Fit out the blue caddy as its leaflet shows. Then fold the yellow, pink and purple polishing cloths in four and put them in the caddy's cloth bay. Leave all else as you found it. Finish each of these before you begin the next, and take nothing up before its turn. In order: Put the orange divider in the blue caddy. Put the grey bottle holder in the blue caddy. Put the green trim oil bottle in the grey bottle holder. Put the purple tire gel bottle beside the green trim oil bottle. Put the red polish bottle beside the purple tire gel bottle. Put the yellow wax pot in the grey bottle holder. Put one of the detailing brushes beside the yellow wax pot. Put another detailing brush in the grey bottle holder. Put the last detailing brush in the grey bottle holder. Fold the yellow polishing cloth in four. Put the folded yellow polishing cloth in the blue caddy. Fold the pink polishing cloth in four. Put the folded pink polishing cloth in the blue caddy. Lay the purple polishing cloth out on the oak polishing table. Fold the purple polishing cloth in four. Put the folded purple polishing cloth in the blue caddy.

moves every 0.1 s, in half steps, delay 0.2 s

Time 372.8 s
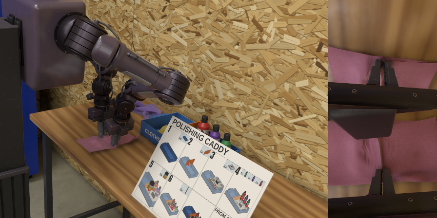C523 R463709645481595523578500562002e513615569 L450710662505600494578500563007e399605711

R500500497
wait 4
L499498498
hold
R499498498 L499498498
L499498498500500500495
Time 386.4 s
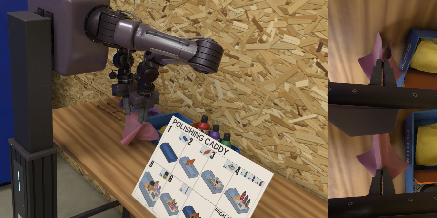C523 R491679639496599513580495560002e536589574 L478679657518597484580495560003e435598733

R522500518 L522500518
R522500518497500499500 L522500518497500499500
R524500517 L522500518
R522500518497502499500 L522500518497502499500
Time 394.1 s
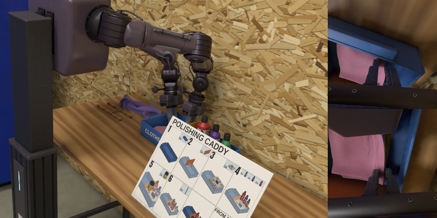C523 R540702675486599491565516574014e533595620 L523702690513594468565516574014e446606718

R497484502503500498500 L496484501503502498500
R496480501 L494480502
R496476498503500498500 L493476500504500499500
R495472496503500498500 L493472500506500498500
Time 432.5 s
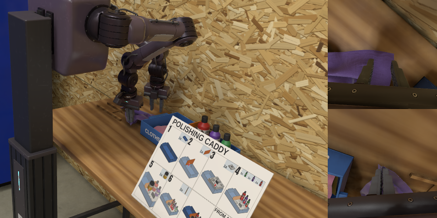C523 R477702689509597521408500540002e521588643 L504702724505598518595500469034e440596730

L499510498502500499500
L499510498
L497510499
L497510499500498500500
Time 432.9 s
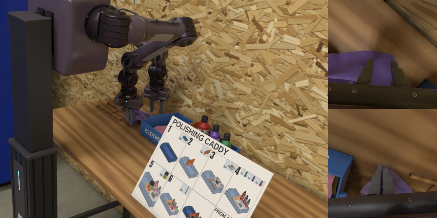C523 R477702689509597521408500540002e520588643 L505705724506598519595500469034e440597729

L499508498
L500508500
L499510498
L499510498
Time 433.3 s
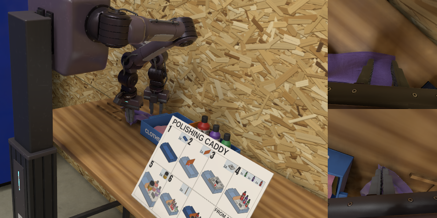C523 R477702689509597521408500540002e520588643 L505707724506598519595500470034e440599728

L499506498
L499504498
hold
hold
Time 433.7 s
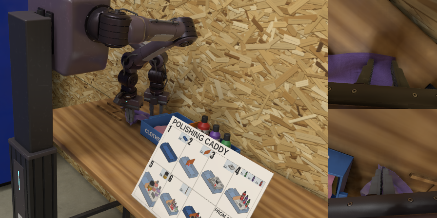C523 R477702689509597521408500540002e521588643 L505709725506598518595500470034e441600727

L497498499
hold
L497500499
L499502498
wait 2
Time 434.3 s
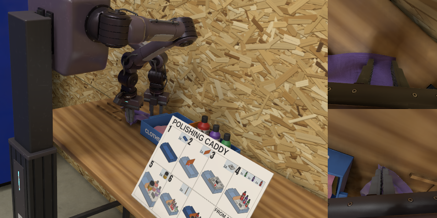C523 R477702689509597521408500540002e521588643 L505710725506598519595500470034e441600727

L497502499500500500493
hold
L497502499
L497504499500500500504
hold
L497502499
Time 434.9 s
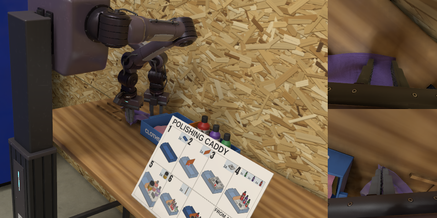C523 R477702688509597521408500540002e520588643 L505710725506598518595500470027e441600727

L497502499501500502494
L497504499
hold
hold
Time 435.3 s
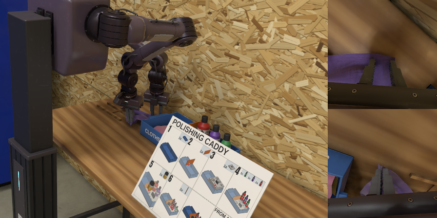C523 R477702689509597521408500540002e520588643 L505710725506598518595500470028e441601727

hold
hold
L496504501500500500494
hold
L496504501501500502494
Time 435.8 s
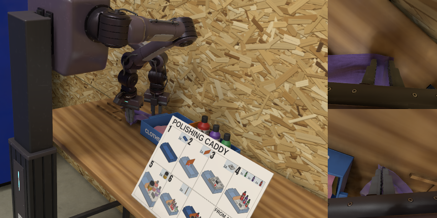C523 R477702688509597521408500540002e520588643 L505710725506598518595500470016e441601727

hold
L494504499500500500497
hold
L496504501501500502495
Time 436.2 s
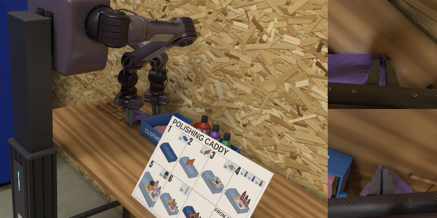C523 R477702688509597521409500540002e521588643 L505710725506598518595500470005e441601727

R497500499
hold
L496506501
hold
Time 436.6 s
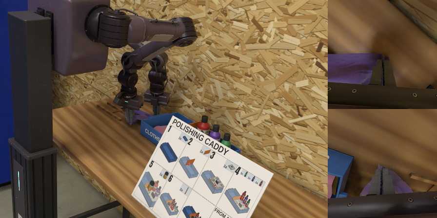C523 R477702688509597521408500540002e520588643 L505710725506598519595500470002e441601727

hold
L494504499
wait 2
R499498498 L496506501
hold
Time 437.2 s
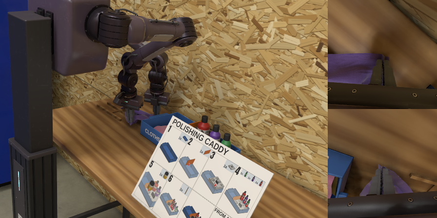C523 R477702689509597521408500540002e520588643 L505710725506598519595500470002e441601727

hold
hold
R500498500 L494502499
R499496498 L494500499500500500500
R497494499502502499500 L494496499
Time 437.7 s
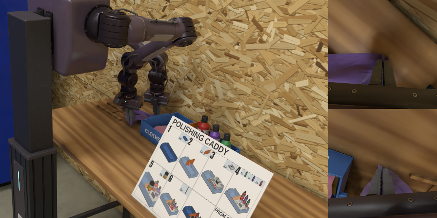C523 R477702688509597521408500540002e520588643 L505710725506598519595500470002e441601727

R496492498 L494490499
R495488496499500498500 L494480499
R495484496499502498500 L493474497
R495480496 L493472497500502500500
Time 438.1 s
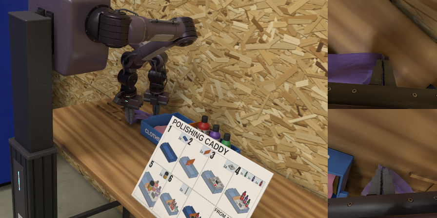C523 R477701689509597521409500541002e521587643 L505709725506598519595500470002e441600728

R492476496498502501500 L493468497
R491472494498502501500 L493464497498502501500
R490470492498504501500 L492460498498504501500
R487466492498504501500e499478503 L492456498500506500500
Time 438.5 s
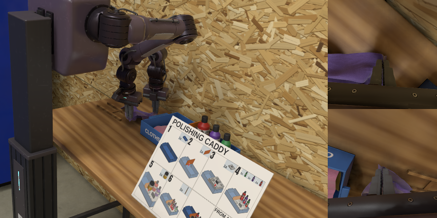C523 R476697688510597520409500542002e521585643 L504703725506598519595500469002e439596731

R487460492497506499500 L491454497500506500500
R486456490496506501500 L489450495498506501500
R484454491497506502500 L489446495497508502500
R485450489497506502500 L488444494497510502500
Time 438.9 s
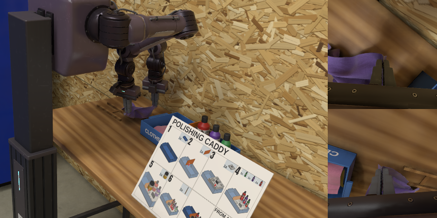C523 R473688686510598518411501546002e520579644 L502692724507598517594500465002e435590735

R484448487496508501500 L488442494498512501500e489462512
R484448487496508501500 L487442492498512501500
R484448487497508502500 L485442493497510502500
R484446487495508503500e499470498 L487442492497512502500e487462506
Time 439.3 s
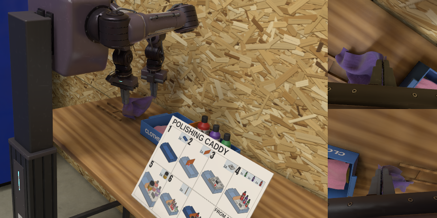C523 R470677684509598515414501551002e520574643 L500680723507599515590500457002e432582739

R485448486495508503500e493454500 L489442488497512502500e493448500
R484448484495510503500e489444498 L490444485495512503500e498438497
R481448484495510503500e491452494 L487444482495514503500e498436494
R481446484497510502500e490446492 L489440481495514503500e496436491
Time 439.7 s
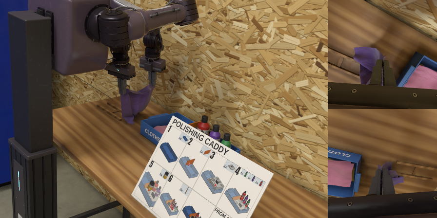C523 R467665682508599511417500556002e519564643 L497667722507599512586500450002e429570740

R483446483497508502500e488446489 L488444479495514503500e494452492
R483446483495508503500e487440485 L490444478495514503500e493460490
R483448483495510503500e487448482 L491446480497512502500e495454486
R484454484495508503500e496468483 L493450483497512502500e496460488
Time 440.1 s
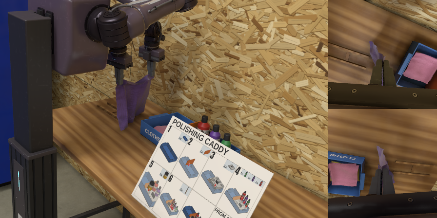C523 R463653679506600508421500562002e516551641 L495655717505600507580500441002e427558738

R486462487497508502500 L493460483497510502500
R492472491498506501500 L495470486497508502500
R495482493498504501500 L495480493
R497490495 L497488495
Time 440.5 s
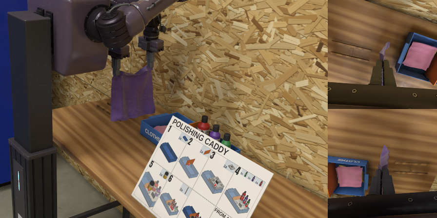C523 R460644676505600504425501567002e515546638 L493645714504600504575500434002e425551737

L498496497500502500500
hold
hold
L501498497
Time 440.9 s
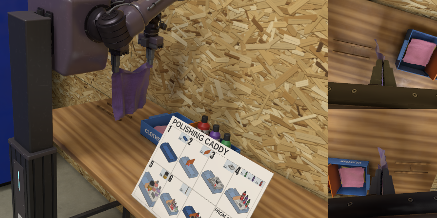C523 R459642675504600504426501568002e515546638 L493643714504600504574500433002e425551737

hold
hold
hold
hold
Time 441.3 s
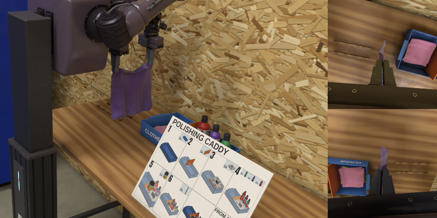C523 R459642675504600504426501567002e515546638 L493643714504600504574500433002e425551737

hold
hold
hold
hold
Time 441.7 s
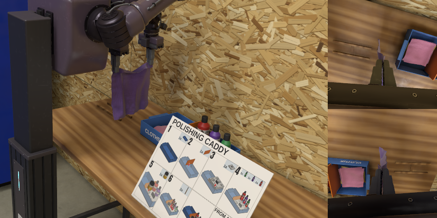C523 R459642675504600504426501567002e515546638 L493643714504600504574500433002e425551737

hold
hold
hold
hold
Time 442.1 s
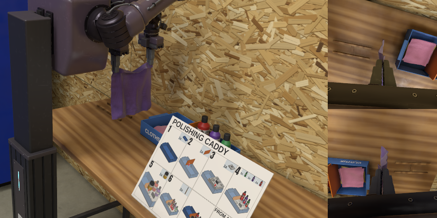C523 R459642675504600504426501567002e515546638 L493643714504600504574500433002e425551737

hold
hold
hold
hold
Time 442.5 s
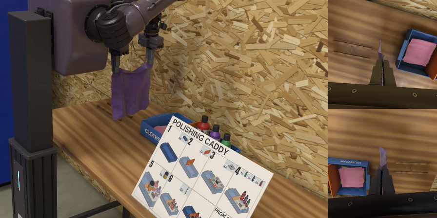C523 R459642675504600504426501567002e515546638 L493643714504600504574500433002e425551737

hold
hold
hold
hold
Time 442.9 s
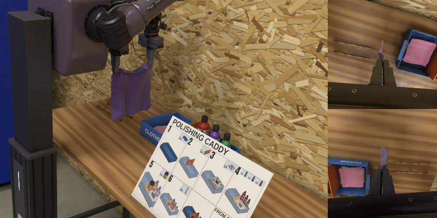C523 R459642675504600504426501567002e515546638 L493643714504600504574500433002e425551737

hold
hold
hold
B498500500
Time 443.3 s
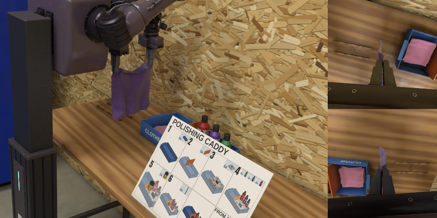C523 R459642675504600504426501567002e515546638 L493643714504600504574500433002e425551737

B488500500
B472500500
R492496491 B458500500
B449500500
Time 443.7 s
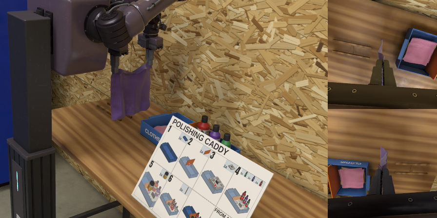C523 R457643673504600503426500568002e511546634 L491644711503600503574500433002e421551733

B445500500
B448500500
B458500499
B472500499
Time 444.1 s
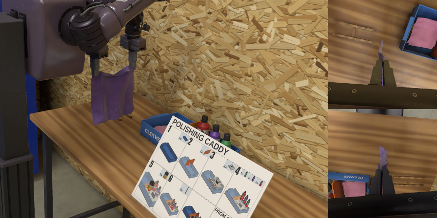C523 R436641655505600504426501567002e493545619 L470642693504600504574500433002e403551717

B488500500
hold
hold
hold
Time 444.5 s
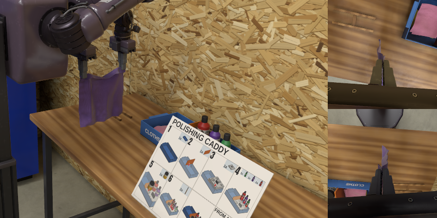C523 R432642651504600504426501568002e488546613 L466643689504600504574500433002e398551712

hold
hold
hold
hold
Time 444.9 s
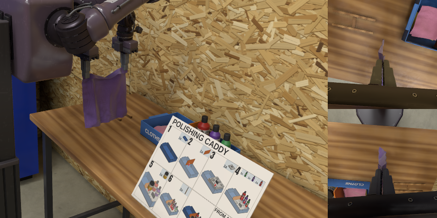C523 R432642651504600504426501568002e488546614 L466643689504600504574500433002e398551713

hold
hold
hold
hold
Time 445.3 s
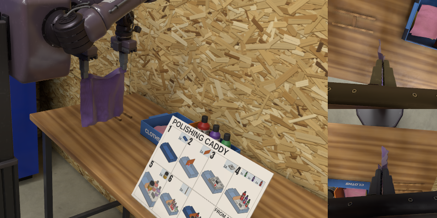C523 R432642651504600504426501568002e488546613 L467643689504600504574500433002e398551712

hold
hold
hold
hold
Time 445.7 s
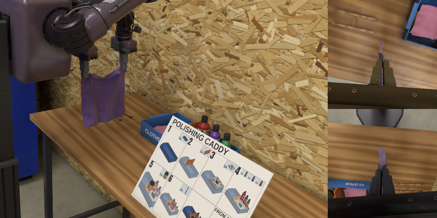C523 R432642651504600504426501568002e488546614 L466643689504600504574500433002e398551712

hold
hold
hold
hold
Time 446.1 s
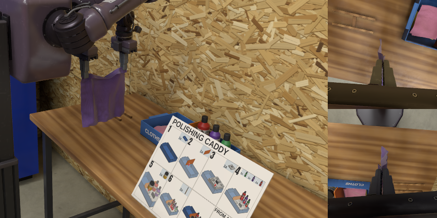C523 R432642651504600504426501568002e488546614 L466643689504600504574500433002e398551712

hold
hold
hold
hold
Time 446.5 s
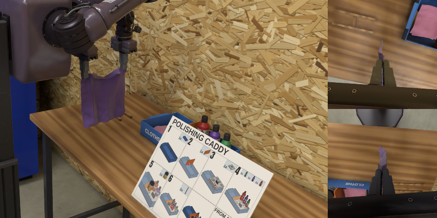C523 R432642651504600504426501568002e488546614 L466643689504600504574500433002e398551712

hold
hold
hold
hold
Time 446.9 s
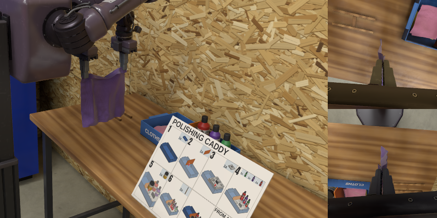C523 R432642651504600504426501568002e488546614 L466643689504600504574500433002e398551712

hold
hold
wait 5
R502500492500502500500 L503500491500502500500
R504502488 L507500483500504500500
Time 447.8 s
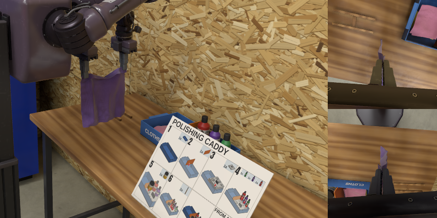C523 R432642651504600504426501568002e488546614 L466643689504600504574500433002e398551712

R507504483498504501500 L515502473498506501500
R510504476498508504500 L520504466497506502500
R514506468498510504500 L526504460498508504500
R518508466498510504500 L530506452499510503500
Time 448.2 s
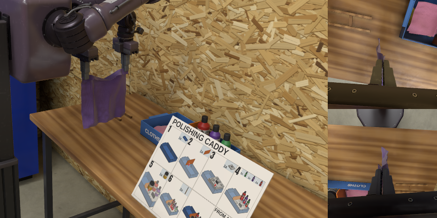C523 R434643648503600503429500570002e491547611 L469643684503600502571499430002e403552710

R518508463497510502500 L532506451498510501500
R518510463497508502500 L530506452497508502500
R519510465498506501500 L528508456498506501500
R522510465498504501500 L528510459500506500500
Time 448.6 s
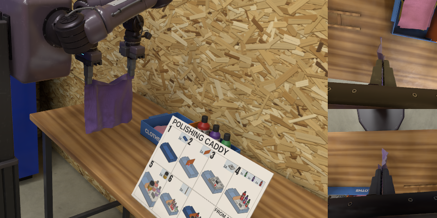C523 R438645641501600501433500575002e495548607 L476645676501600501567500425002e409553705

R524512464500504500500 L529510461
R524512464500502500500 L527512462
R523514470 L523514467497500499500
R521514474e513506469 L518514473
